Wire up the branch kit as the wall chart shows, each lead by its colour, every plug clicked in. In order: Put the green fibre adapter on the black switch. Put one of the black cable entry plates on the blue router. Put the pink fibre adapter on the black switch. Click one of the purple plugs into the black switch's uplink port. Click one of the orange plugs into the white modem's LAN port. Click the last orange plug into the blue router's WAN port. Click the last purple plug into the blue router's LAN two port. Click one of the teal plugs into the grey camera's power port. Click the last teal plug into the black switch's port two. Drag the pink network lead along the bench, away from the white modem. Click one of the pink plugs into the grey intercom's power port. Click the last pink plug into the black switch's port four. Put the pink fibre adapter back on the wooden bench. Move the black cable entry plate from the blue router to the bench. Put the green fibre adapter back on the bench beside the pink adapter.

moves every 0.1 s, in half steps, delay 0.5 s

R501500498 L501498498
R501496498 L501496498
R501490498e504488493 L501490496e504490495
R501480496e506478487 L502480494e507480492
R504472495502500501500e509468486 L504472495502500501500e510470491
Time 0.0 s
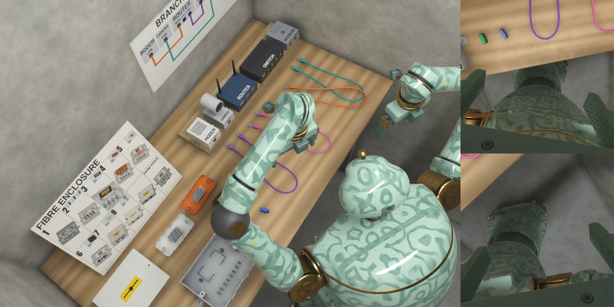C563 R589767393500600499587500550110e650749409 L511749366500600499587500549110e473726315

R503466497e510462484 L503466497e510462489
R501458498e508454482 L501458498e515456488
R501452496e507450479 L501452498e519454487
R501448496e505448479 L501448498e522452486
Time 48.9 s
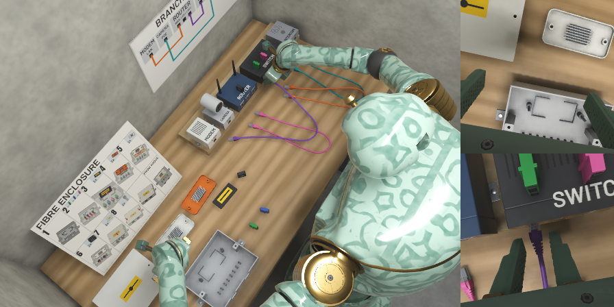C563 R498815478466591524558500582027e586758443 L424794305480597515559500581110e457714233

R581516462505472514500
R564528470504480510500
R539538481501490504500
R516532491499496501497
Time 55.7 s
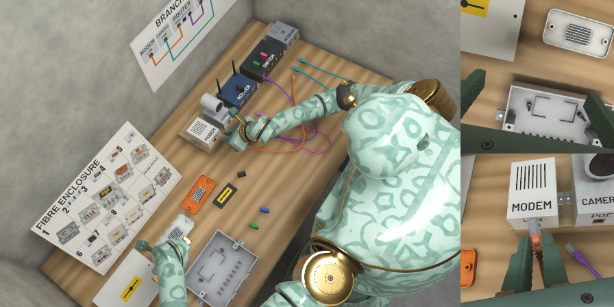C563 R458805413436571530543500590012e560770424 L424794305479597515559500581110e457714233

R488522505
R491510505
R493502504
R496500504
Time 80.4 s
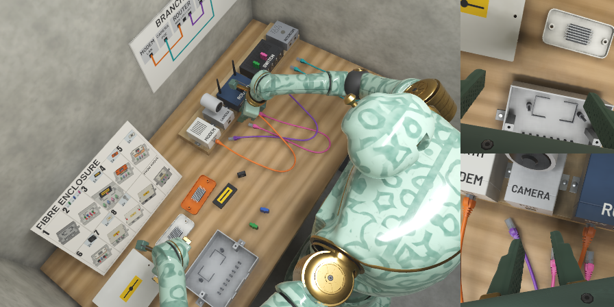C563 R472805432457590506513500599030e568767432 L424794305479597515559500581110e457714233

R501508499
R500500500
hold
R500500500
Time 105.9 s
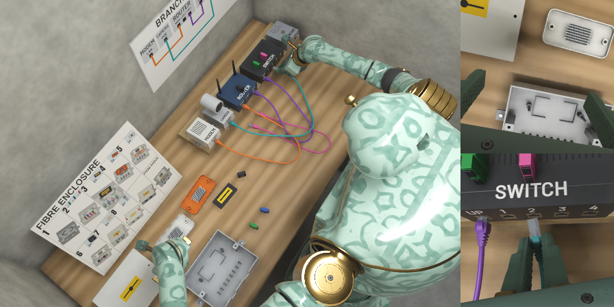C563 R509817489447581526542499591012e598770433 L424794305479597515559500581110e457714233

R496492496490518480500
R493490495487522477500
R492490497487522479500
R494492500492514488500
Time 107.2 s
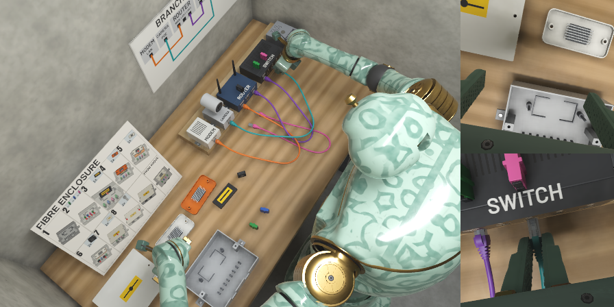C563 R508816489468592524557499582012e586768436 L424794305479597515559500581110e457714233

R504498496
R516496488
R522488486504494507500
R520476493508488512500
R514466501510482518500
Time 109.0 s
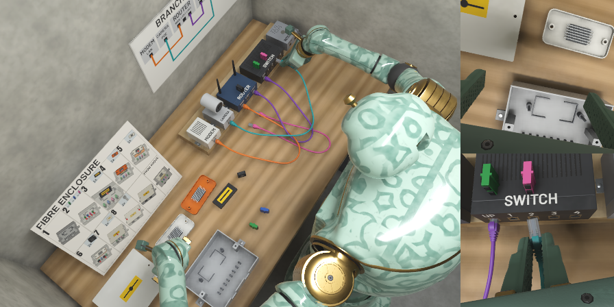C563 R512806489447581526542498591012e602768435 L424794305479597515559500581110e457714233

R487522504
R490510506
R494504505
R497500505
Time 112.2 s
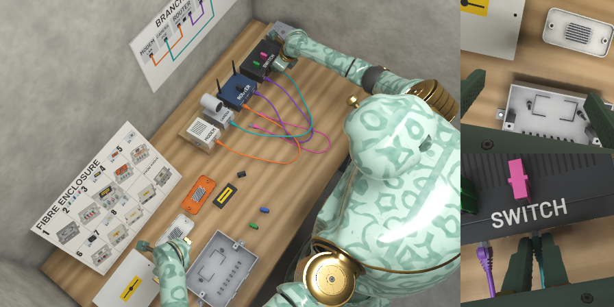C563 R505816491467591526557498582012e582768435 L424794305479597515559500581110e457714233

hold
R505500493499500499515
hold
R504498496
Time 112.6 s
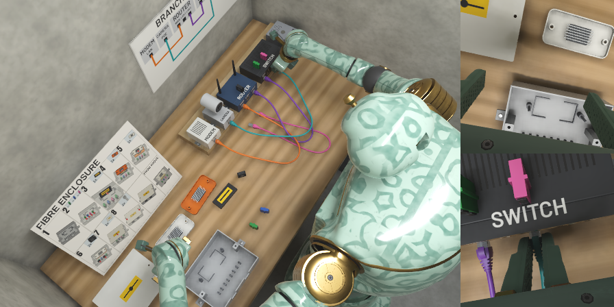C563 R505816491466590526557498582012e583769435 L424794305480597515559500581110e457714233

hold
R501496501
R506480497
R512462489
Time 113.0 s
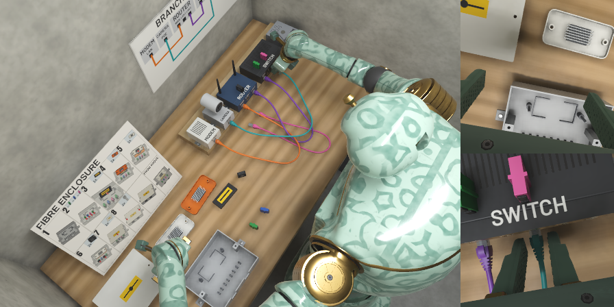C563 R506817491466590526557498582027e584769435 L424794305480597515559500581110e457714233

R521448473500496500500
R530446452499490499497
R534464427497484497500
R538488407496478496500
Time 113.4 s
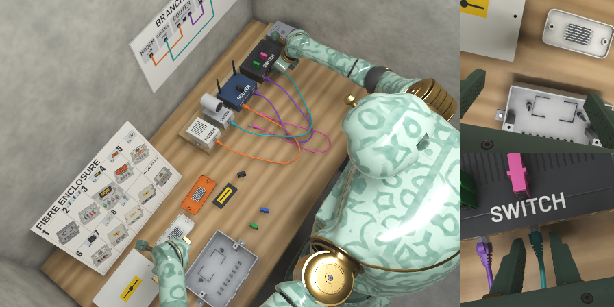C563 R506816490466590526557498582027e585769435 L424794305480597515559500581110e457714233

R538500399495474494500
R539502396493474493500e557502486
R540504395493474493500e553500485
R540504397495474494500e553496487
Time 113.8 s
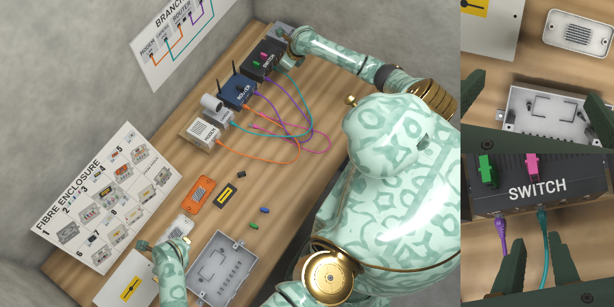C563 R511805483465590524553498585024e592768436 L424794305480597515559500581110e457714233

R540502397495474494497e547492490
R541502396496474493500e543492491
R540502397496476493500e537492491
R540502395496476493496e533492489
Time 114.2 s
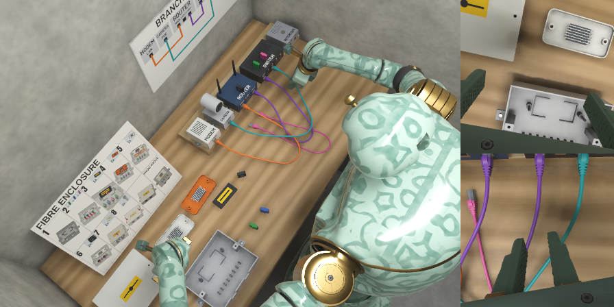C563 R520805461465593515537498593024e606769433 L424794305480597515559500581110e457714233

R540502397496474493500e528494489
R540504397497474494500
R538510402497476494500
R536518411497480494500
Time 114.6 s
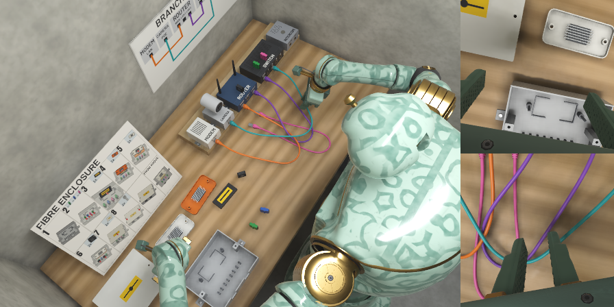C563 R528805439467594507518499598024e616768431 L424794305480597515559500581110e457714233

R526528439499488496500
R513534467
R506524486499498499500e505514479
hold
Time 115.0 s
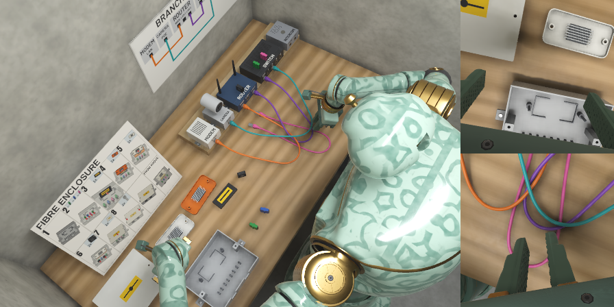C563 R537806417471596501500499600020e623766428 L424794305480597515559500581110e457714233

hold
hold
R496514498
R492530497
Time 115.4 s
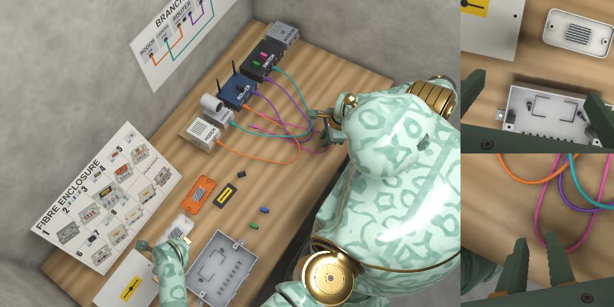C563 R542812406474596498493500600020e626769423 L424794305479597515559500581110e457714233

R492540497
R495542497
R499538499500498500500
R500534500
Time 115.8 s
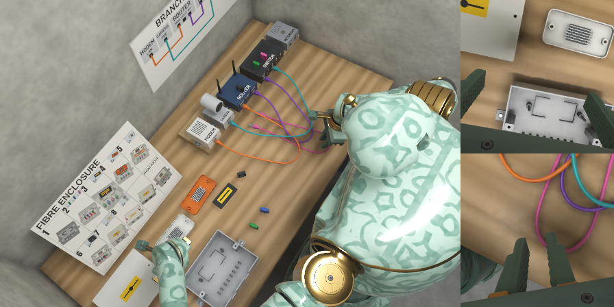C563 R542813406474596498492500600020e627770422 L424794305479597515559500581110e457714233

R500532500
R501528499
R501516499
hold
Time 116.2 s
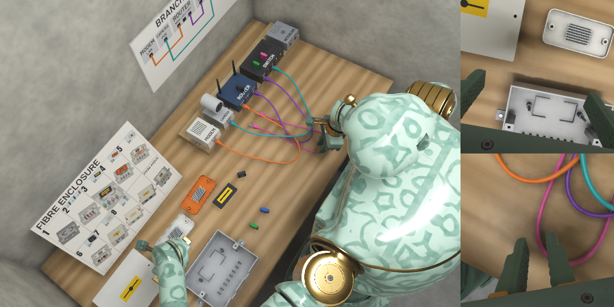C563 R540822405474597497492500600020e626773418 L424794305479597515559500581110e457714233

hold
R500500500500500500480
hold
hold
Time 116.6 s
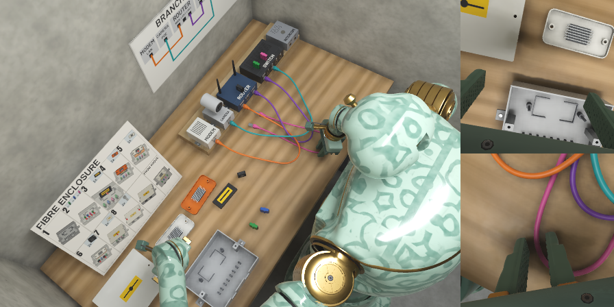C563 R540828405474597497491501600020e626774416 L424794305479597515559500581110e457714233

hold
hold
hold
R518496514500494500500
R537492526500486500500
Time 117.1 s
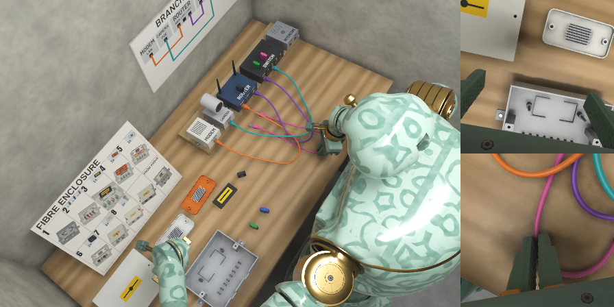C563 R540828405474597497491501600005e626775415 L424794305479597515559500581110e457714233

R556490541500478500500e550430541
R574488552500472500500e558402550
R582486558500468500500e553374560
R579486558500468500500e536362562
R565488549499474499500e513378553
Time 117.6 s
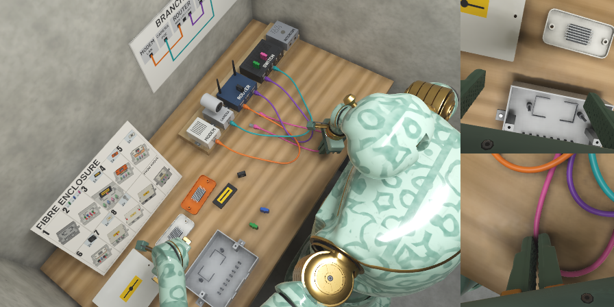C563 R542828407474597497488500599005e628773417 L424794305480597515559500581110e457714233

R548490535500480497500e496402544
R539492529501482499500e496430525
R542494529500482500500e522464491
R560492543500476500500e558502445
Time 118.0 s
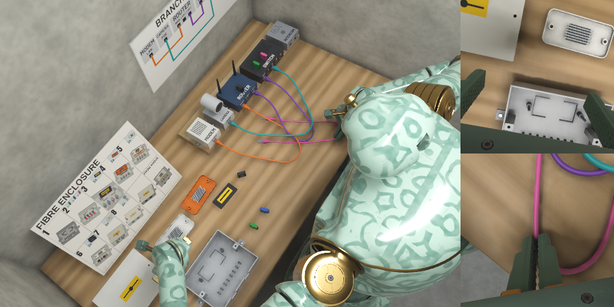C563 R558825418475596491468500595005e639752427 L424794305479597515559500581110e457714233

R579486558501472499500e574526415
R587486564501470499500e562538413
R584488564501472499500e540546424
R573492566501486499500e522548440
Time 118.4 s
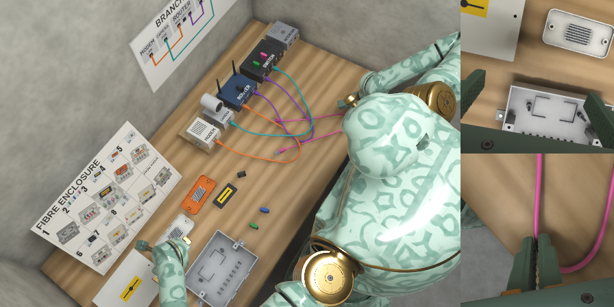C563 R569823427477597488453500588005e640730437 L424794305480597515559500581110e457714233

R559498566500506497500e507554454
R535506554499524499500e495560464
R512510540500536500500e491546478
R497512532501542499500e492526491
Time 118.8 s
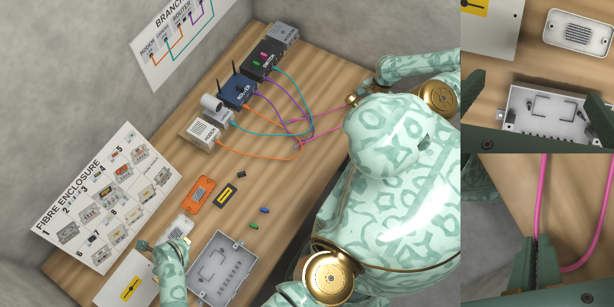C563 R585820439480596483436500577005e653733422 L424794305479597515559500581110e457714233

R493512528501542499500
R493512525501540499500
R493510525501540499500
R493510525501540501500
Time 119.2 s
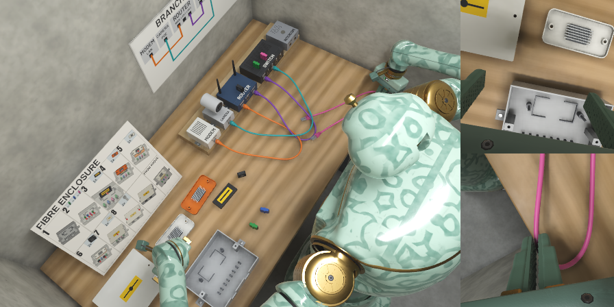C563 R595821451478596484442500582005e656745411 L424794305479597515559500581110e457714233

R494510524501540501500
R494510524500540500500
R493510525500542500500
R493510525500542500500
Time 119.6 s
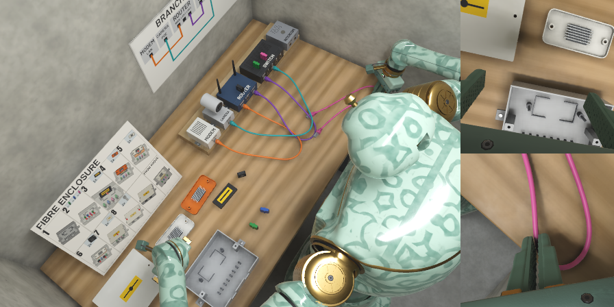C563 R594823458476597492470501595005e654749410 L424794305479597515559500581110e457714233

R494510524503540500500
R497508521503534500500
R498508515500528500525
R498504510500516500500
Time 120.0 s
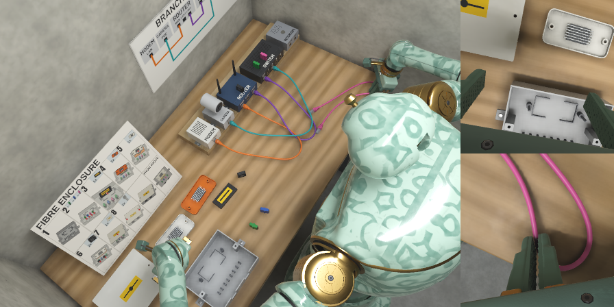C563 R593825463474597499501501600005e653751411 L424794305479597515559500581110e457714233

hold
hold
R501498499500500500520
R503486497
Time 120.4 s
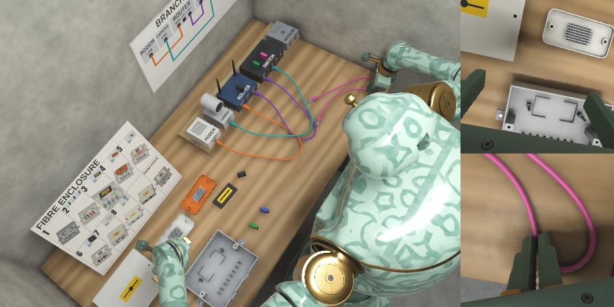C563 R592828468475597507528500596005e651753411 L424794305479597515559500581110e457714233

R506470497500500500508
R506452497e514482495
R504442499
R503448500
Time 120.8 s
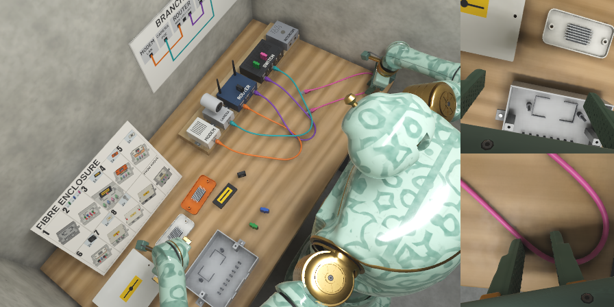C563 R591828469475597508533500594045e650754412 L424794305479597515559500581110e457714233

R500460500
R500480500
R500494500
hold
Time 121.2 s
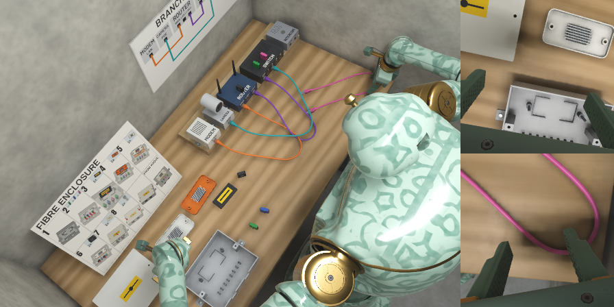C563 R593820468475597509533500594058e653751411 L424794305479597515559500581110e457714233

hold
hold
R500482500
R496464498500498500497e501498499
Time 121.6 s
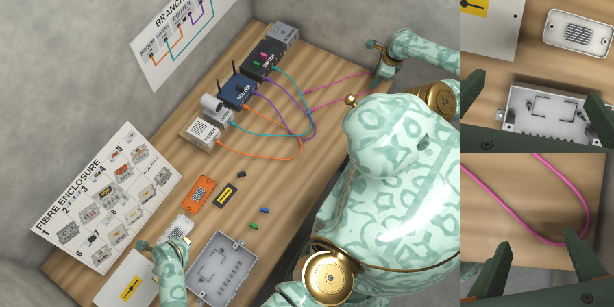C563 R593813468476597508533500594058e655747411 L424794305479597515559500581110e457714233

R478460493501490501500
R455466486501482504495
R440480481501474507500
R431492476501468507495
R426496475501466507500
R426498475500468508496
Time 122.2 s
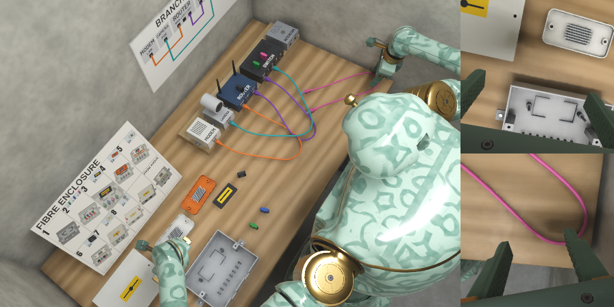C563 R592810468475597508532500595055e655747411 L424794305479597515559500581110e457714233

R428498476498468510500
R428496476498468510495
R426498475500466508500e462496545
R428498473500468508496
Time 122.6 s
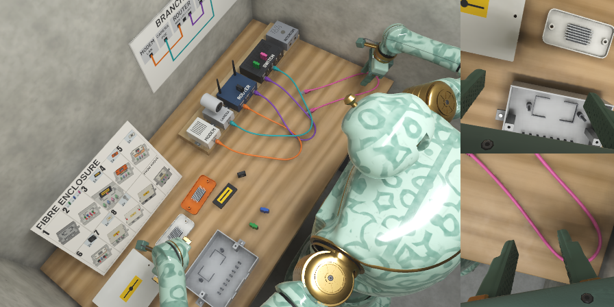C563 R580805464470595504514500599045e652746416 L424794305479597515559500581110e457714233

R429496475497470508500
R436496477497470508500
R450498483498476507500
R465498488498484504500
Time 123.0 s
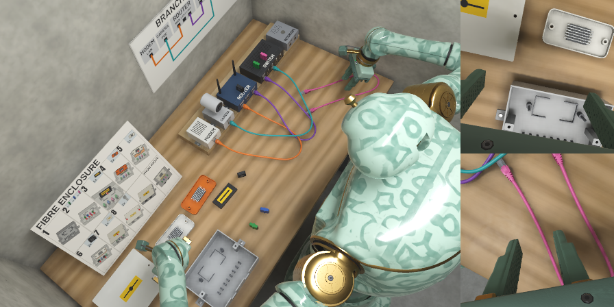C563 R564804459465593496490500599036e646744426 L424794305479597515559500581110e457714233

R482498492
R495500497499498501497
R500500500499500501497
hold
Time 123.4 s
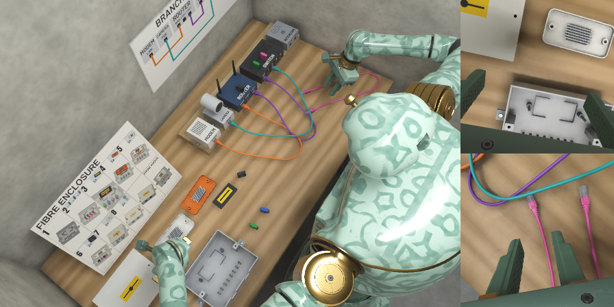C563 R549804453462591486466500594032e637742435 L424794305479597515559500581110e457714233

hold
hold
R495514497501498501500
R490530495
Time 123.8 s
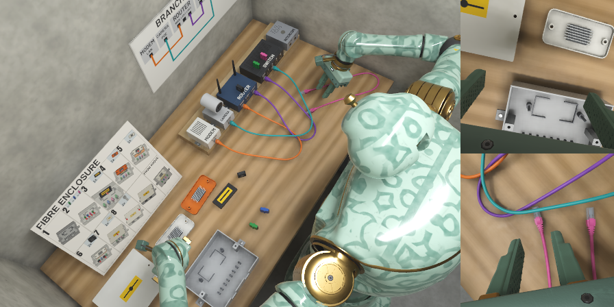C563 R544804452461591482459500591029e633744437 L424794305479597515559500581110e457714233

R486544494501496499500
R483554493501496499500e475554484
R482558492500496500500
R485556492500496500500
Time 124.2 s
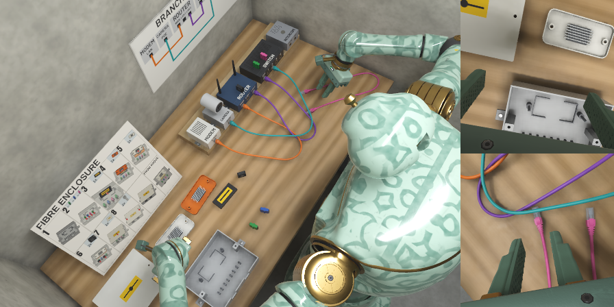C563 R544804452461590482459500591029e633744437 L424794305479597515559500581110e457714233

R488548492
R490538495
R492532497
R495528497
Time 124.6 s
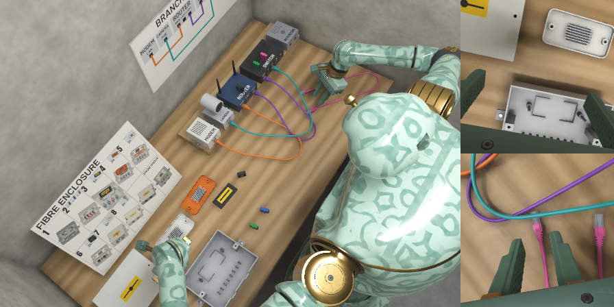C563 R541815450462591482457500590029e629753435 L424794305479597515559500581110e457714233

R499516499
hold
hold
R500498500500500500471
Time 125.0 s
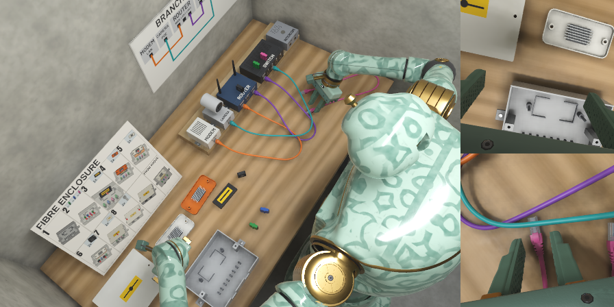C563 R538825449462591481455500589029e625761432 L424794305479597515559500581110e457714233

hold
hold
hold
hold
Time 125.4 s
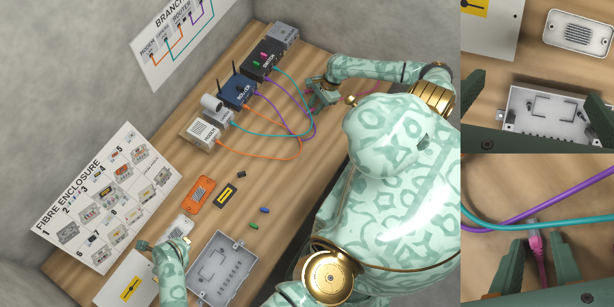C563 R537828449462591481455500590029e623763430 L424794305479597515559500581110e457714233

hold
R518494508
R535484515
R536460516
R526436511e530452516
R514416509500502500500
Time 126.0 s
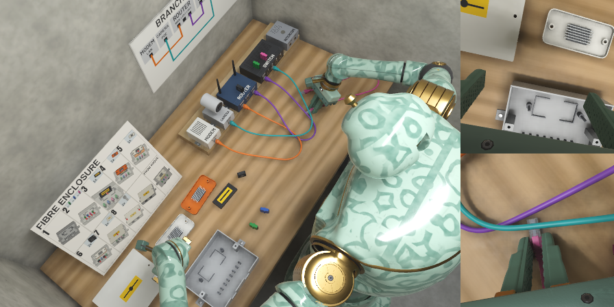C563 R537828449462591481455500590012e623763431 L424794305479597515559500581110e457714233

R503404506499506501500
R496400514497520503500
R492396524497534505500e520434517
R488396529498540507500e518448508
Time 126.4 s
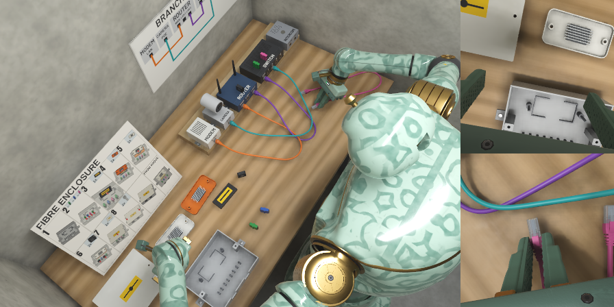C563 R543822452462591481456500590012e628758432 L424794305479597515559500581110e457714233

R488402535498544507500
R484412552498546507500
R481424568500544508500
R474446585501540507500
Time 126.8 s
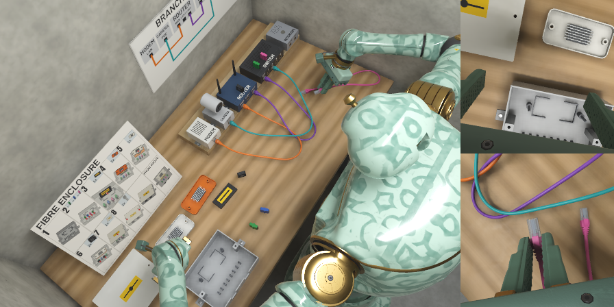C563 R544801455459590485466500594012e634743437 L424794305480597515559500581110e457714233

R472472595500538506500e461376540
R474486606501536504500e438340539
R474500609504532504500e420376531
R471522603503534506500
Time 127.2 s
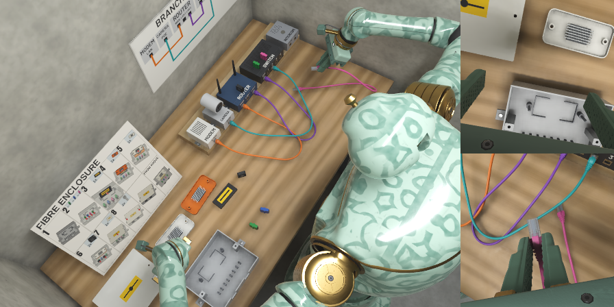C563 R541780464451587499498500600012e636733439 L424794305479597515559500581110e457714233

R475544598503536506500
R481570581505538506500
R487588560505540506500
R495596542504538504500
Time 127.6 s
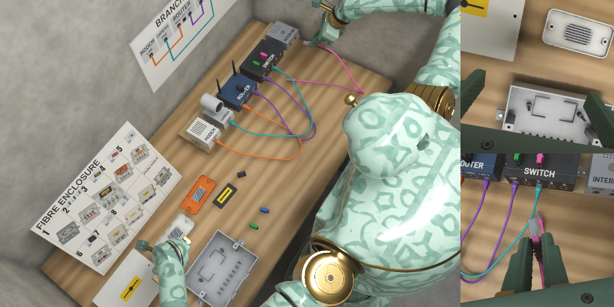C563 R535774486450585513526501596012e627709447 L424794305479597515559500581110e457714233

R500598533505534503500
R503580524504526502500
R502550517503518500500
R505528509
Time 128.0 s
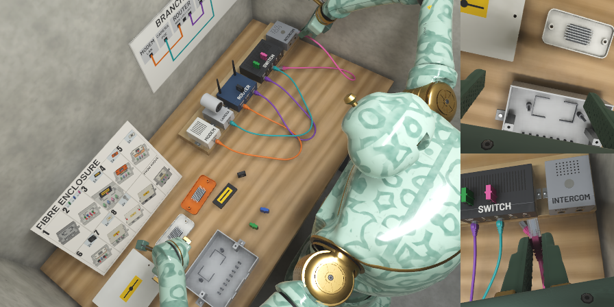C563 R530785505452583528552501586012e608700452 L424794305479597515559500581110e457714233

hold
R504502499500500500500
hold
hold
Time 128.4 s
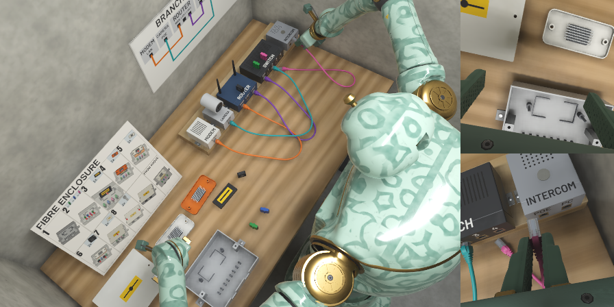C563 R528803511457581541570501572012e581701454 L424794305480597515559500581110e457714233

hold
R500500497 B501498501
R498500491 B501495501
R492500485 B501493500
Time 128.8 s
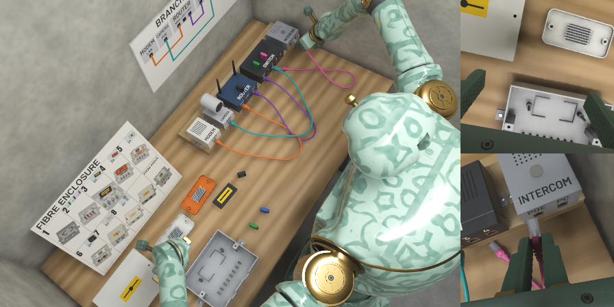C563 R529805512458580542571500570012e574703453 L424794305479597515559500581110e457714233

R491500481 B502490500
R490498477 B502488500
R489500475e475490490 B502486500
R489500475e490492495 B502486500
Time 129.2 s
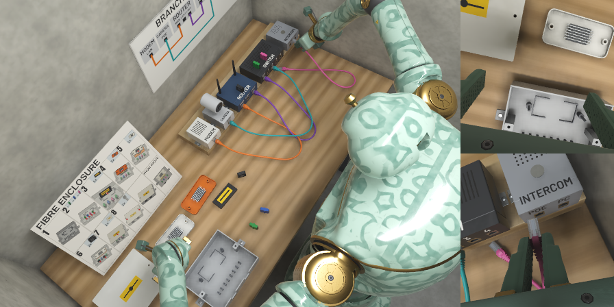C563 R528805512458580542571500570012e574703453 L424794305479597515559500581110e458714233

R490498477e500490497 B502487500
R490498477e501492499 B502488500
R490500480e503496500 B502490500
R492498485e500498500 B501492500
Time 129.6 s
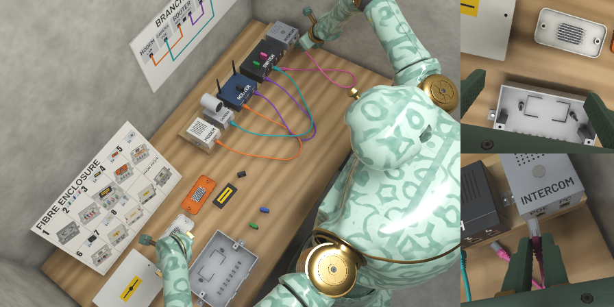C563 R528805512458580542571500570012e568700454 L426794309480597515559500581110e459714237

R498500491e501496499 B501495500
Re501502501
R500498497
hold
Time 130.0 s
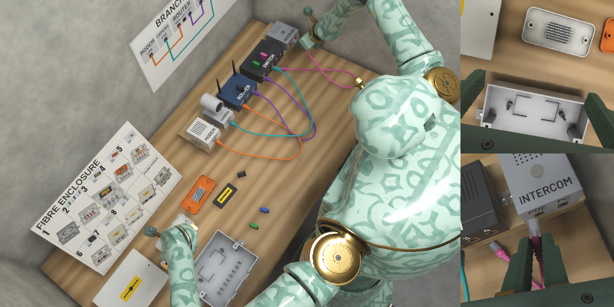C563 R528805512458580542571500570012e570698459 L429794315479597515559500581110e462714242

hold
hold
R500500500
R498498494e503498500 B500498500
